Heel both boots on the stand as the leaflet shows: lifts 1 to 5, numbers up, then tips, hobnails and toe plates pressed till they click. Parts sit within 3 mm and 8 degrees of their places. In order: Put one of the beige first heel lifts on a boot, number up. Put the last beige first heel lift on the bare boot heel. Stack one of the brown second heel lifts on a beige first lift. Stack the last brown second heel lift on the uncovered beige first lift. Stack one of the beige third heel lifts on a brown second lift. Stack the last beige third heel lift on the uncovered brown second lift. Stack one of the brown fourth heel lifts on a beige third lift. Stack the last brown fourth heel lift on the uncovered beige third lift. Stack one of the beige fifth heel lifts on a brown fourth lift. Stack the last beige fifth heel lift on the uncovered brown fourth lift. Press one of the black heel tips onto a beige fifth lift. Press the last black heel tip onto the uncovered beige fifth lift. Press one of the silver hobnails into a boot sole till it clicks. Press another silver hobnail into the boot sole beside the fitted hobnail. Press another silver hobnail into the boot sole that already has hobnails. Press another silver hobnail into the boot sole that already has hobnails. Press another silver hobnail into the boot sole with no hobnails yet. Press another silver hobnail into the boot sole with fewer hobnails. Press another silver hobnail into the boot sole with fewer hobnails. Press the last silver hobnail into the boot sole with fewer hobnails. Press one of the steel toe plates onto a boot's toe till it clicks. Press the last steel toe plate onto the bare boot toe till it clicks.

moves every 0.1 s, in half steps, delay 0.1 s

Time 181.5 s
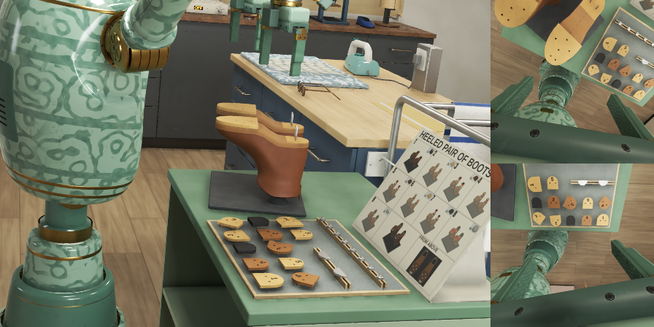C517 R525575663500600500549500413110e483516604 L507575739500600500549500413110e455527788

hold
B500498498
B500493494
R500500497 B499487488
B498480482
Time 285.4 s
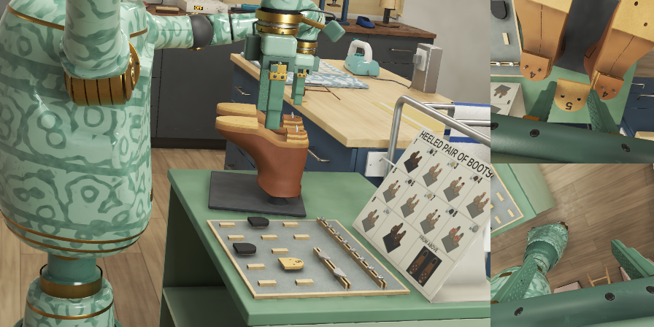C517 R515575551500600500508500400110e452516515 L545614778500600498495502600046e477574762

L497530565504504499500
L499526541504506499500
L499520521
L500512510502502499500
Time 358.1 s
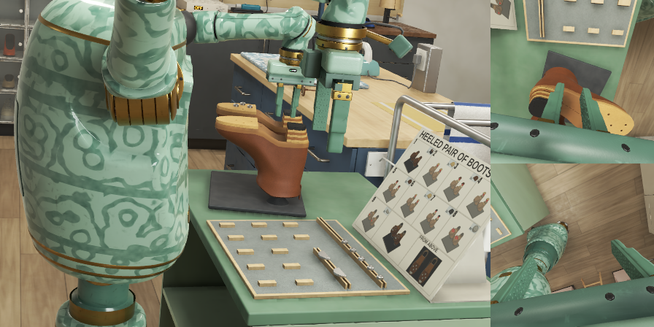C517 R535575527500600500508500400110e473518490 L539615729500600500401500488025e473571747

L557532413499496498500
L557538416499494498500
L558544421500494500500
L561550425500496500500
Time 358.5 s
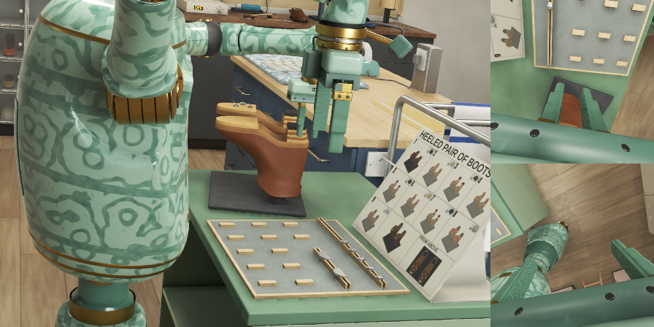C517 R535575526500600500508500400110e473517490 L552623710500600500401500484025e490576741

L561558431499496498500
L560564437499496498500
L558572443500494497500
L554582452502494499500
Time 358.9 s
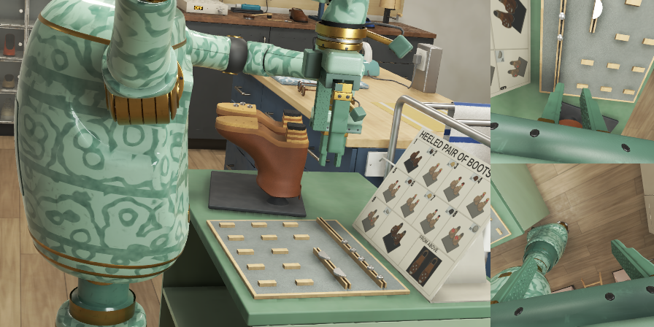C517 R535575526500600500508500400110e473517490 L566635695499600500402499481025e505584730

L544590462502496499500
L535596470499496498500
L521588481499494498500
L508574491500494497500
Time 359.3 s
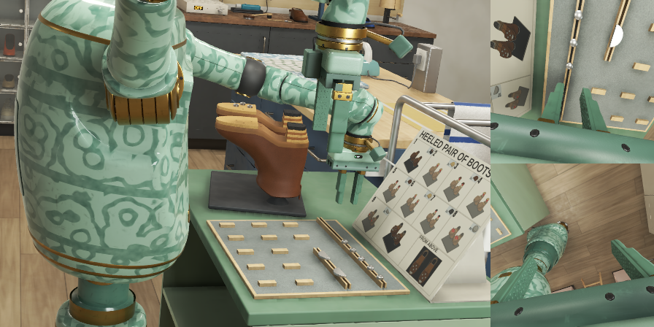C517 R535575526500600500508500400110e473517490 L575655687498600500403498477025e512594720

L503554498500496497500
L500534500
L498518501500498497500
hold
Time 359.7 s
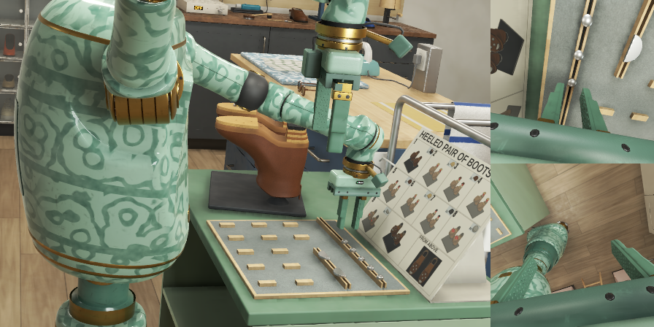C517 R535575526500600500508500400110e473517490 L576665686499600500403499474025e512598717

hold
L500500503
L500502503
L498512501
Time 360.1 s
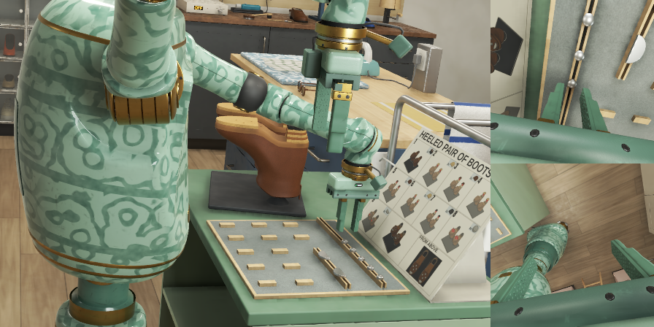C517 R535575526500600500508500400110e473517490 L576666686500600500404500473025e512599717

L497522500
L497526500
L498526501
L498520501
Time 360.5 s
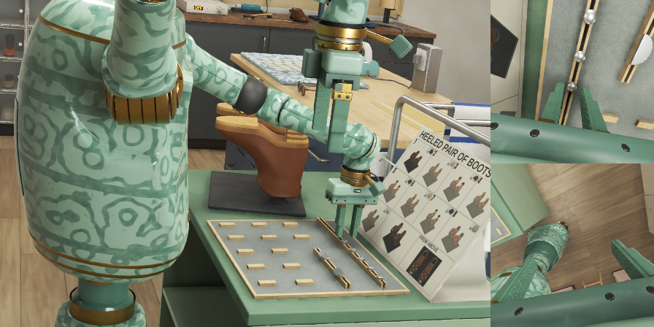C517 R535575526500600500508500400110e473517490 L576671686500600500404500473025e512601716

L500512500
L500506500
hold
hold
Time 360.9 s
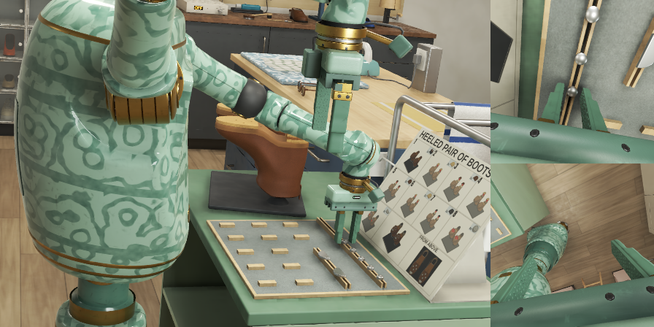C517 R535575526500600500508500400110e473517490 L576673686500600500404500473025e512602715

L500498500500500500475
hold
hold
hold
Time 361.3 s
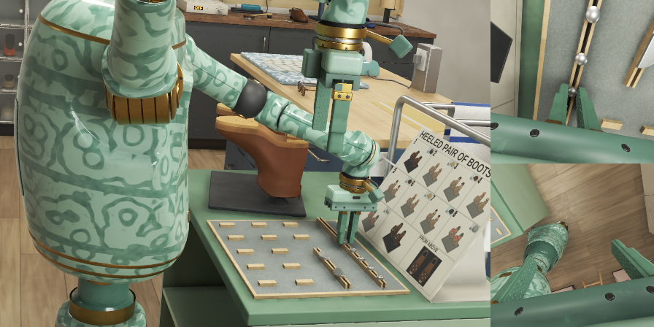C517 R535575526500600500508500400110e473517490 L576673686500600500404500473014e512602715

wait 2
L498480501
L498460501
L497438502
L493422508500502503500
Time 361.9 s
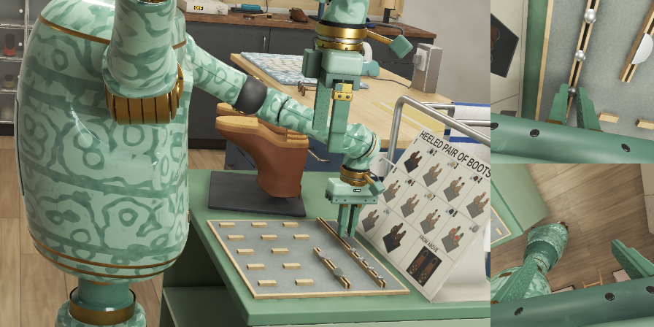C517 R535575526500600500508500400110e473517490 L576665686501600500404501473014e511598718

L485410517500504503500
L474402522498506501500
L463404531500506500500
L456410538500504503500
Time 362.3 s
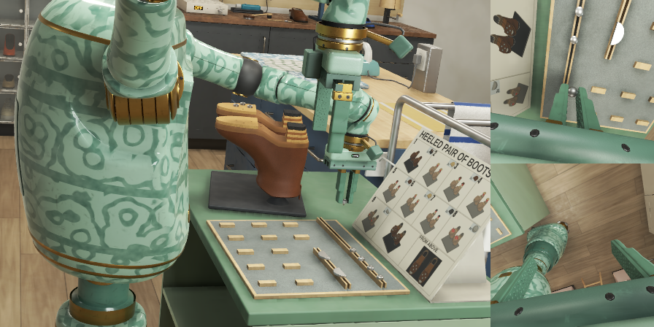C517 R535575526500600500508500400110e473517490 L570645691501600500403501477014e507588727

L450418546500504503500
L444424552500506503500
L441430561500506503500
L441438568498504501500
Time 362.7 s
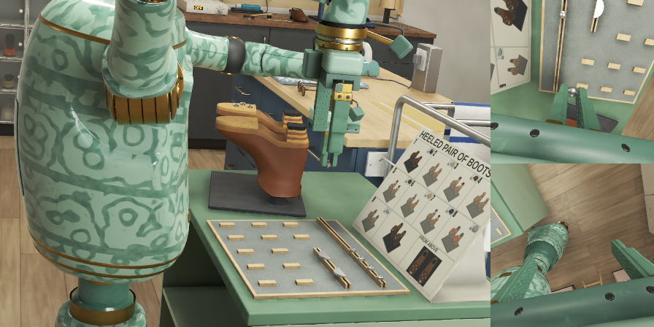C517 R535575526500600500508500400110e473517489 L558628702500600500402500481014e495579738

L440446573498504501500
L442450579500506503500
L443458584500506503500
L443464587500504500500
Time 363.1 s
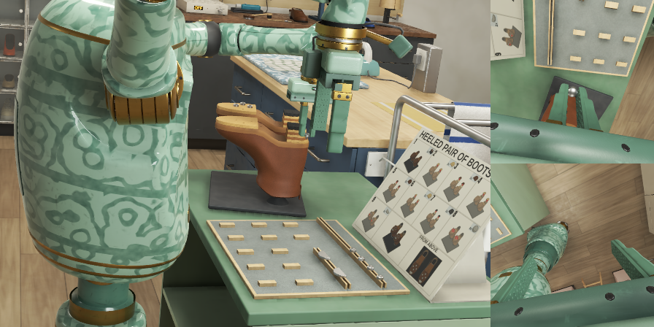C517 R535575526500600500508500400110e473517489 L546618719500600500401500485014e479572745

L445468590500504500500
L448472593501506502500
L450480593501506502500
L452484592500504500500
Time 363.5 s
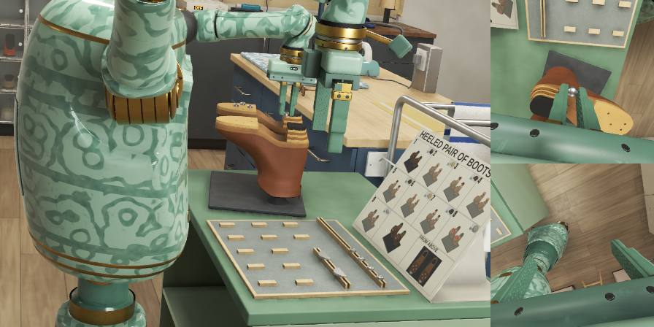C517 R535575526500600500508500400110e473517489 L534612739500600500401500489014e463568748

L452488595500504500500
L454492598500504500500
L454496598501506502500
L456500597503506500500
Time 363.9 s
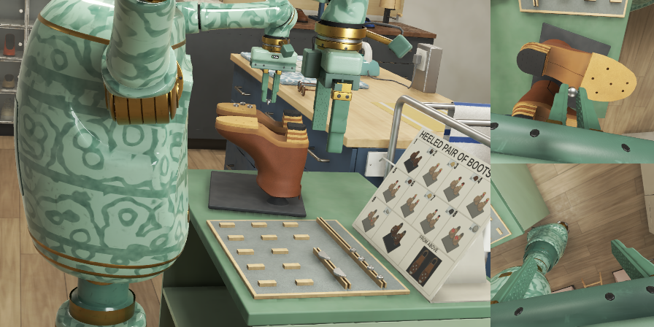C517 R535575526500600500508500400110e473517489 L524610760500600499400499493014e454565748

L456508597502504499500
L456516594502504499500
L461522580503506500500e494508502
L469526559
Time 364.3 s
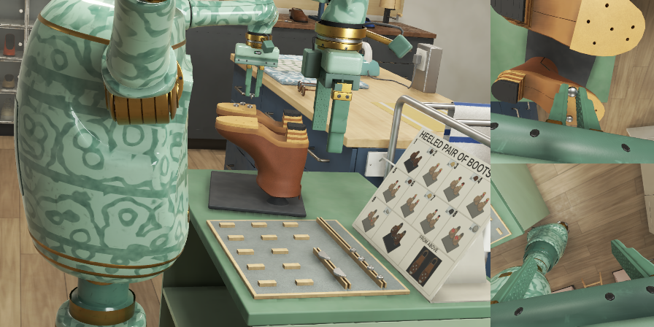C517 R535575527500600500508500400110e473518490 L514613780500600499400500497014e450565748

L482526536503504500500
L491522517500504500500
L495512506500502500500
hold
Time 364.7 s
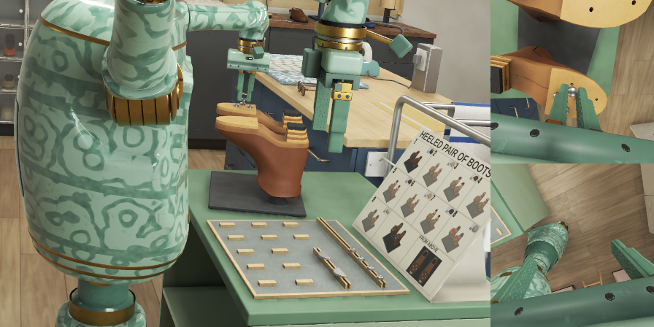C517 R535575527500600500508500400110e473518490 L512618785500600500400500499014e450566748

L500500500
hold
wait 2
L502506499
L502512496
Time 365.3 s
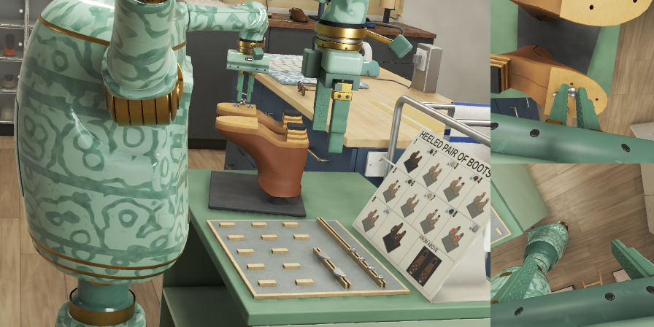C517 R535575526500600500508500400110e473518490 L512619785500600500400500499014e450566748

L500516497
L500516500502502499500
L498512501
L498510501500500500510
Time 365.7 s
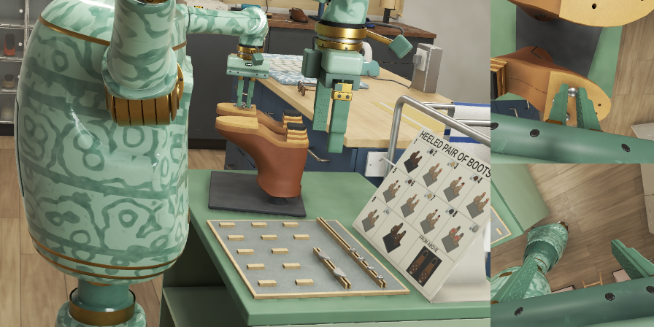C517 R535575527500600500508500400110e473518490 L512622785500600501400500500014e450566748

L500506500499500498508
L500502500500500500500
hold
L500496497
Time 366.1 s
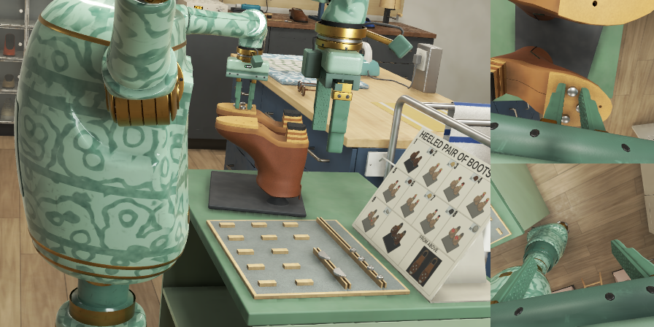C517 R535575527500600500508500400110e473518490 L512623785500600500400500500022e450566748

L500486497
L500478497
L499484498
L499494498
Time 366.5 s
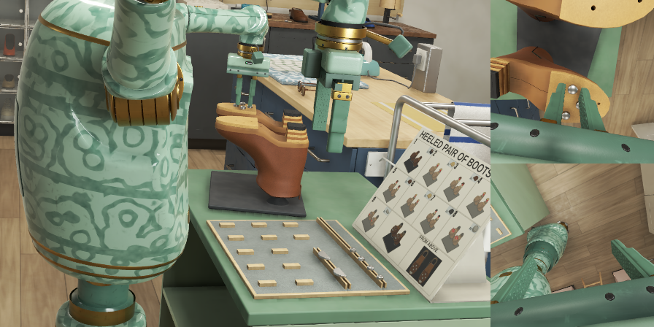C517 R535575526500600500508500400110e473518490 L512620785500600500400500500022e450565748

hold
hold
L500500500500500500479
hold
hold
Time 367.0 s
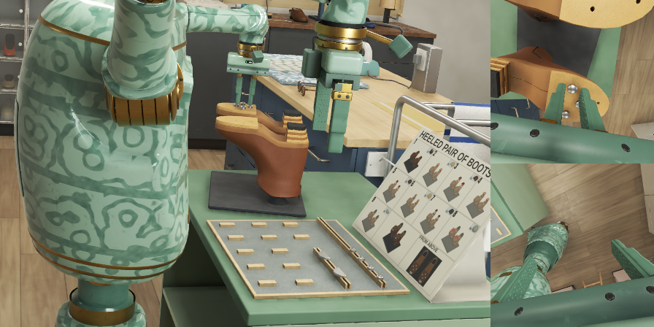C517 R535575526500600500508500400110e473518490 L512620785500600500400500500000e450565748

hold
L500500500
L500508500
L500516500
L498518501
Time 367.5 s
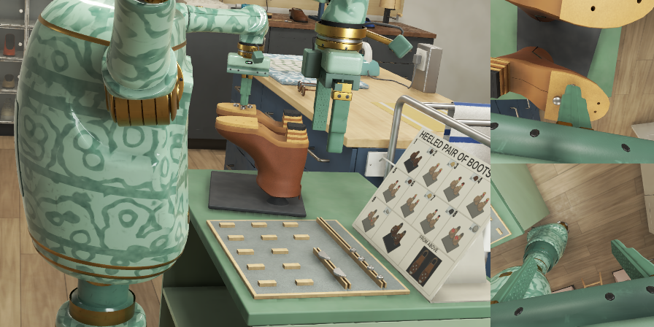C517 R535575526500600500508500400110e473518490 L512621785500600500400500500000e450566748

L497520500
hold
hold
L500506500
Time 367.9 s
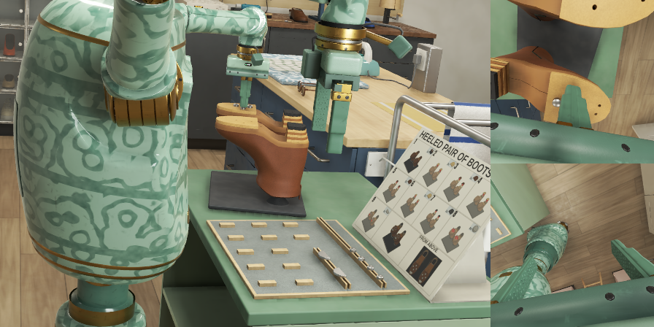C517 R535575526500600500508500400110e473518490 L512621785501600501400501499000e450565748

L500496500
L499494498
hold
hold
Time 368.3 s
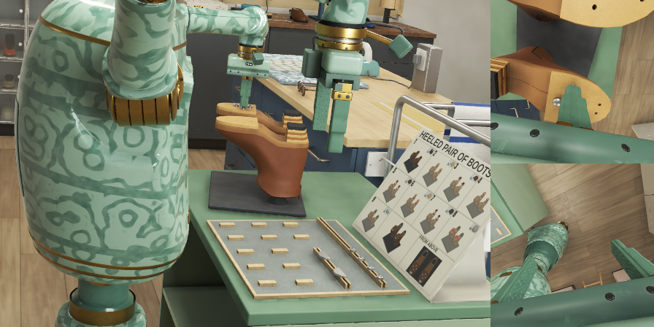C517 R535575527500600500508500400110e473518490 L512621785500600500400500500000e450565748

hold
L504484495
L511470484
L525470461499498498500
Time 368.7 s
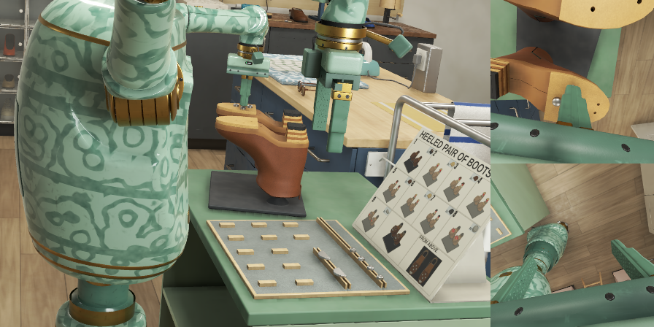C517 R535575527500600500508500400110e473518490 L513619784500600500400500500000e450565748

L537478436500496500525
L548484421500496500500
L553488412498496501500
L556492405498494501500
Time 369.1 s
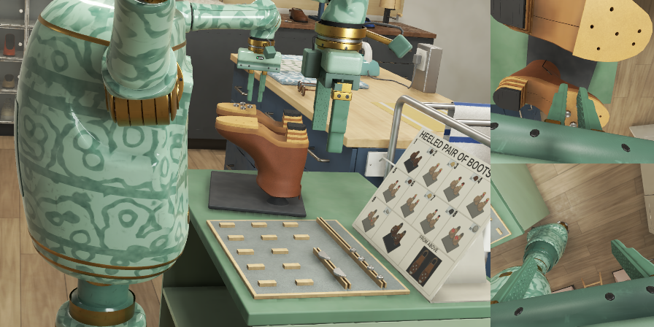C517 R535575526500600500508500400110e473518490 L521614770500600501400500497025e454566748

L557496406500494500500
L557500406500496500500
L557504406498496501500
L555508408497494500500e558510496
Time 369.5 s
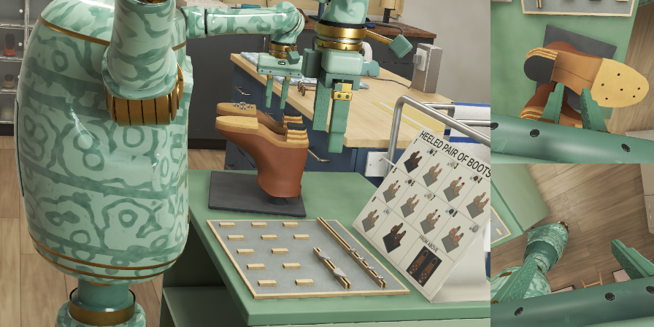C517 R535575526500600500508500400110e473518490 L534614749500600501400500493025e464569748

L556510405499494498500
L555510408
L554516409500496500500
L555520408500494500500
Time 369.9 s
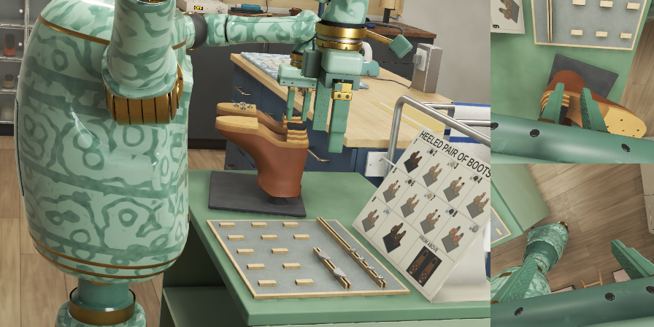C517 R535575526500600500508500400110e473518490 L546616728500600500401500489025e479572745

L554524409500494500500
L552528413499496498500
L552532413499496498500
L552538413500494500500
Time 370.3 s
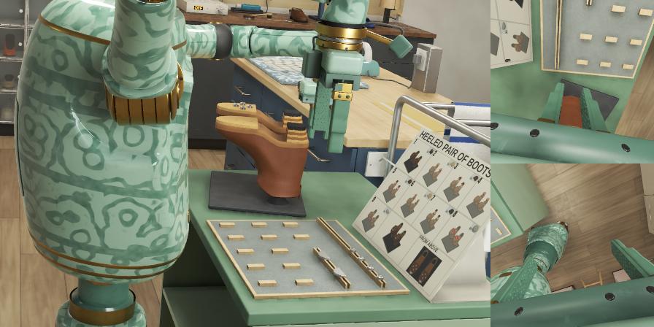C517 R535575526500600500508500400110e473517490 L559622709500600500401500485025e496576738

L548544415500494500500
L548552418499496498500
L545560423500496497500
L541570428500494497500
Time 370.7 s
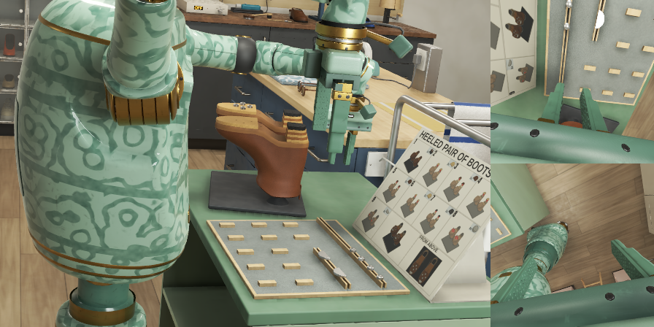C517 R535575526500600500508500400110e473518490 L570632690499600500402499481025e510582727

L537578436499494498500
L531588449499496498500
L524592462500496497500
L513586475500494497500
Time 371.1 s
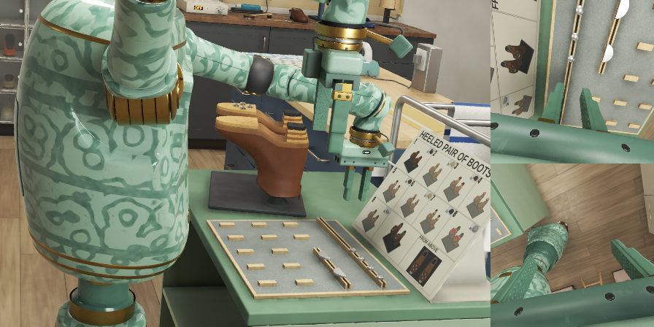C517 R536575526500600500508500400110e473518490 L578650677499600500403499477025e517592715

L507574487
L503554498499496498500
L501534502
L500516503502498499500
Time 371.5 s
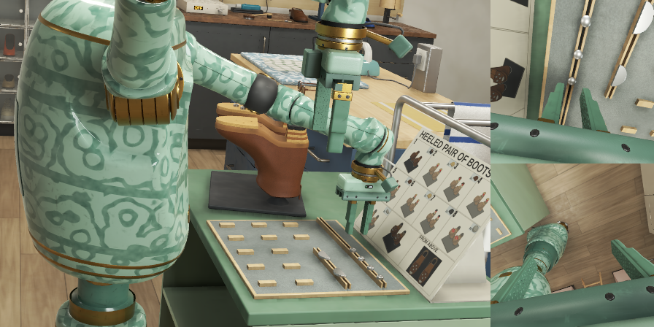C517 R535575526500600500508500400110e473518490 L579664674499600500404499474025e518599710

hold
hold
hold
hold
L498512501
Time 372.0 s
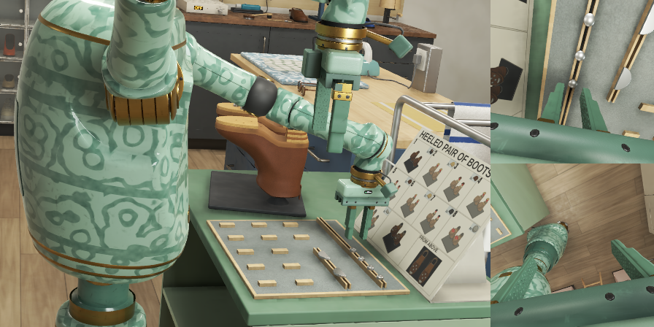C517 R535575526500600500508500400110e473518490 L579665674500600500404500473025e518599710

L496524501499500498500
L497528500
L498526501
L500520500
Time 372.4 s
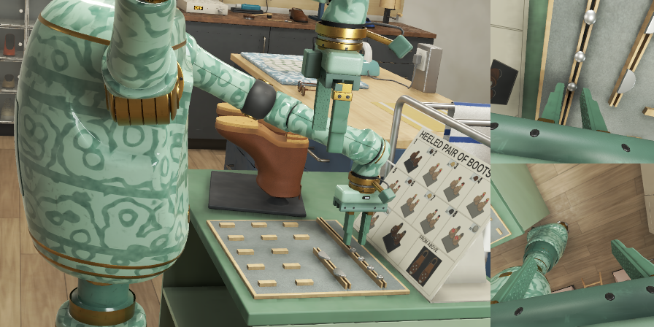C517 R535575526500600500508500400110e473518490 L579670674500600500404500473025e517602709

L499514498
L499508498
hold
hold
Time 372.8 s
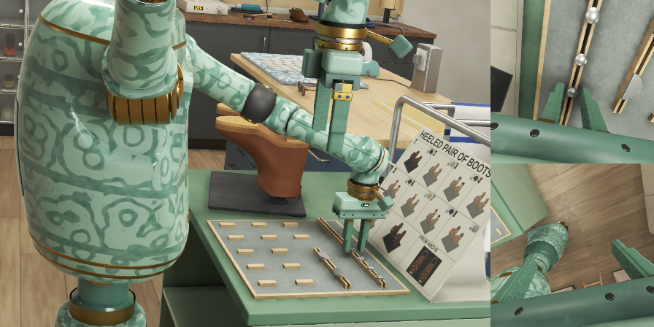C517 R535575526500600500508500400110e473518490 L579673674500600500404500473025e517603708

L498498501500500500475
hold
hold
hold
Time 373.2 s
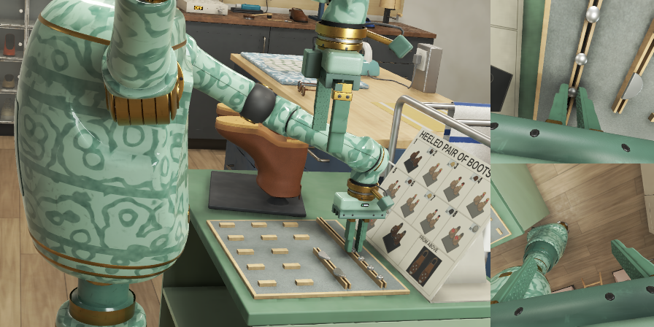C517 R535575526500600500508500400110e473518490 L579673674500600500404500473014e517603708

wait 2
L500480500
L498460501
L492440509498502501500
L485428519
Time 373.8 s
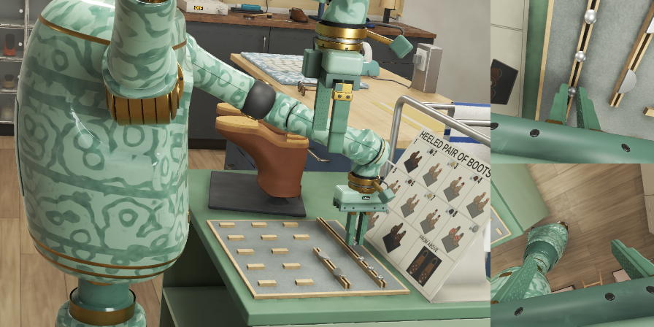C517 R535575526500600500508500400110e473518490 L578665675501600500404501474014e516599712

L474420532500504503500
L464414545501506502500e475448559
L458418554500506500500
L453422561500506503500
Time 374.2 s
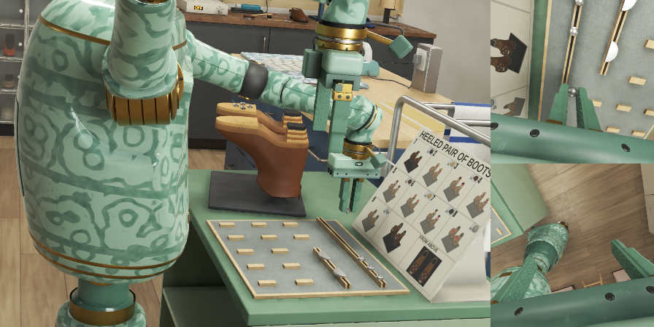C517 R535575526500600500508500400110e473518490 L571648684502600500403501477014e510589724

L450428563500506503500
L449434564500506503500
L447438568500504503500
L445440570500504503500
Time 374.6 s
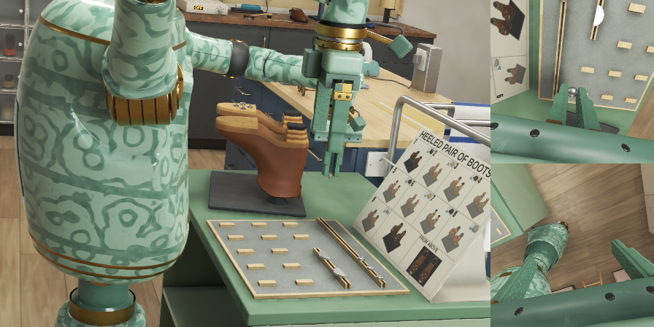C517 R535575526500600500508500400110e473518490 L560633698501600500402501481014e498580736

L443442571498506501500
L443446574498506501500
L441448575500506503500
L440450576501506502500
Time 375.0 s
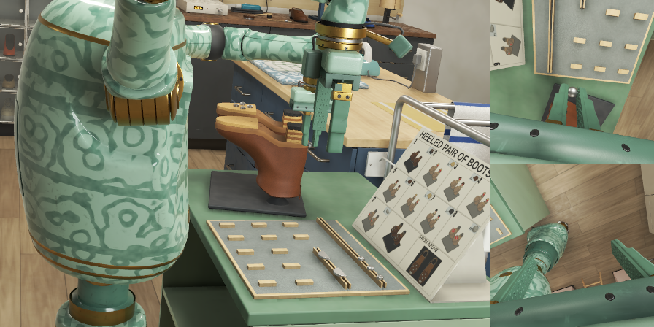C517 R535575526500600500508500400110e473518490 L548621714500600499401500486014e482574744

L439454579500506500500
L439460579498506501500
L438464580500504503500
L436466581501504502500
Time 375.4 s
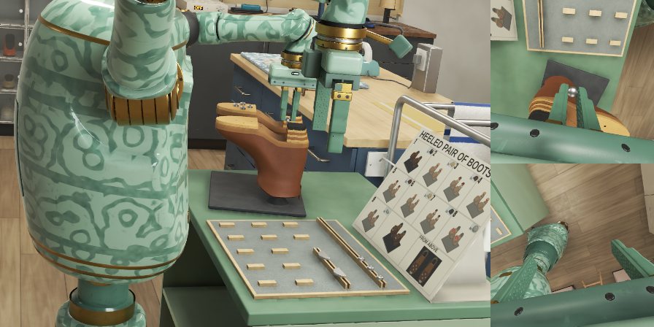C517 R535575527500600500508500400110e473518490 L534612731500600499401500490014e464568748

L436472581501506502500
L435482583500506500500
L435496583500506500500
L437510579500504500500
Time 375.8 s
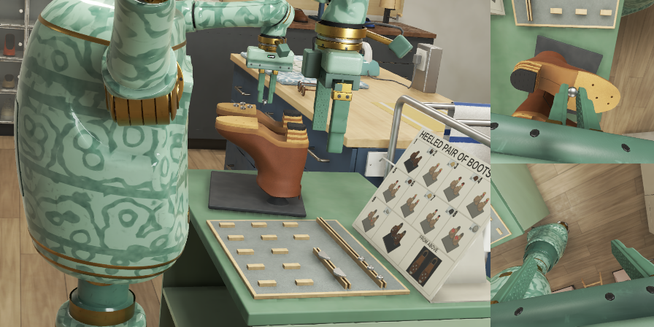C517 R535575526500600500508500400110e473518490 L520609749500600499400500494014e448564747

L451530560501504502500
L468542540501506502500
L484540522502506499500
L493530508502504499500
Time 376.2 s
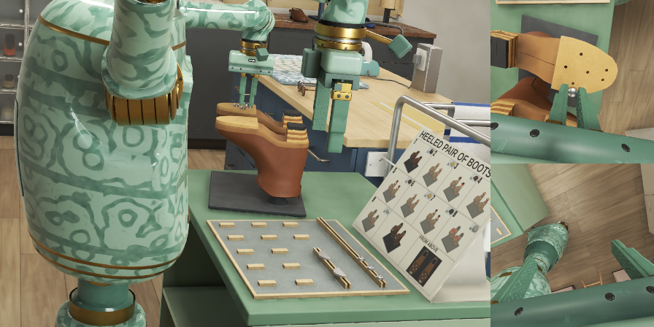C517 R535575527500600500508500400110e473518490 L512617759500600499400500498014e441563746

L497514500
hold
hold
hold
L500504500
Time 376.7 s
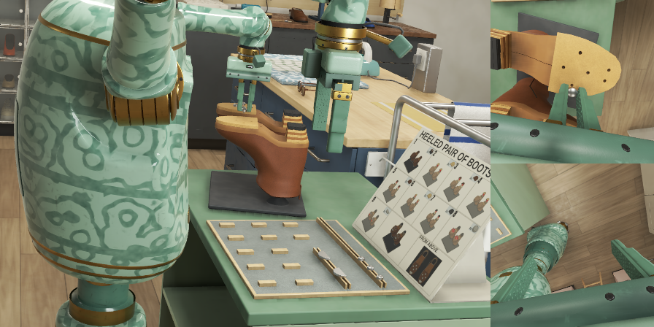C517 R535575526500600500508500400110e473518490 L512618759500600500400500499014e441563746

L500510500
L500514500e501512502
L502514499e500506500
L500512500e500500500
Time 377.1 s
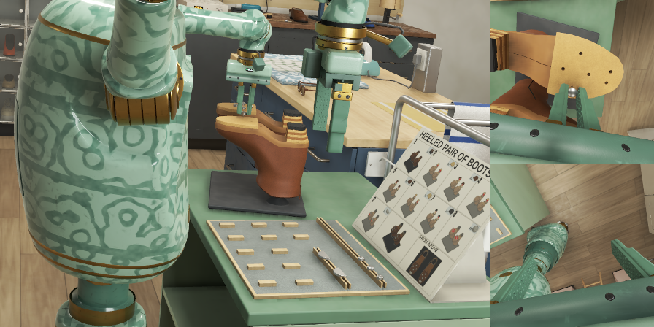C517 R535575527500600500508500400110e473518490 L512621759500600500400500499014e441564746

L497510500500500500510e500502500
L499504498500500500508
hold
L500500500
